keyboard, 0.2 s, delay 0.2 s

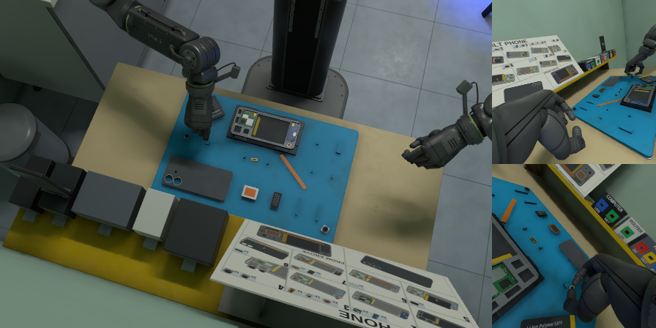R -126 1016 442, -1 100 0, -10 0 -99, 1, tips 15 29 91, 15 49 92, 5 36 58, -8 35 51, -18 34 46. L 321 923 345, -48 86 15, 66 25 70, 5, tips 14 -27 91, 15 -52 91, 5 -37 62, -9 -34 55, -18 -33 50. Base. Camera 1068, -3 95 33, 100 3 0

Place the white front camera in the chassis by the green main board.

R> d28 f7 w22 e4 x1 L> x1
